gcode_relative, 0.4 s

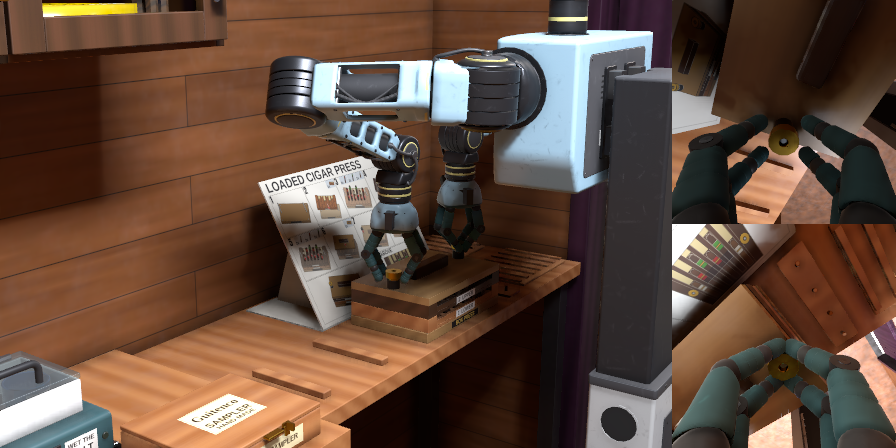R 332 -169 109, 0 0 -100, -62 -78 1, 0, tips 20 -5 128, 19 7 130, -19 5 129, -19 -6 131. L 334 67 109, 0 0 -100, -93 -36 0, 31, tips 18 24 131, 19 -23 131, -19 -24 131, -19 23 131. Base. Camera -542 1417 617, 58 -78 -25, -80 -60 -1

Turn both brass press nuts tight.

T1 G91 G1 X0.7 Y-1.5 Z0.0 A0.1 B0.1 C-2.7 S0.0
T1 M100 (thumb) -0.3 -2.2 3.1
T1 M100 (index) 0.0 1.6 3.4
T1 M100 (middle) 0.0 2.7 4.7
T1 M100 (ring) 0.0 -2.0 3.8
T2 G91 G1 X-0.2 Y-0.6 Z3.5 A0.0 B0.0 C0.0 S30.7
